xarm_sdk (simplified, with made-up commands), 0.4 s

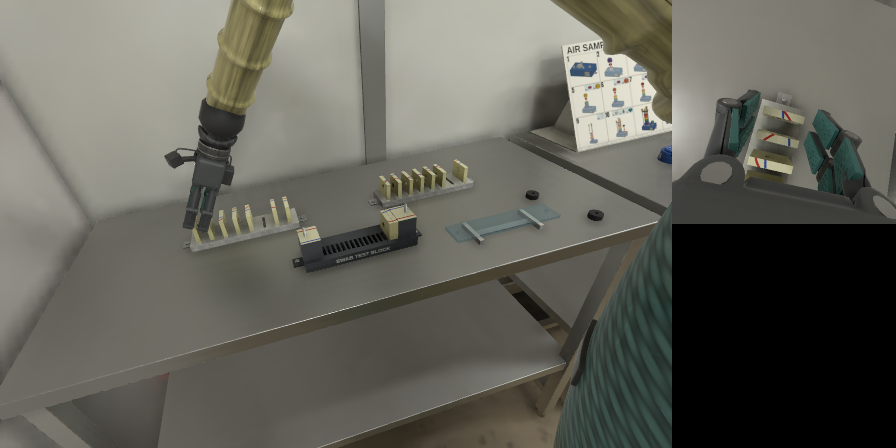R 906 -1 74, 28 40 -88, 82 -57 0, 66. Base. Camera 232 259 457, 57 -59 -57, -76 -64 -10
arm.set_servo_cartesian([905.7, -0.8, 73.6, -180.0, -28.9, 55.2])
arm.set_gripper_position(500)
base.move(0.0, 0.0, 0.0)

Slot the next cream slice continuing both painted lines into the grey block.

arm.set_servo_cartesian([906.3, -0.2, 74.3, -180.0, -28.9, 55.2])
arm.set_gripper_position(313)
base.move(0.1, 0.0, 0.0)
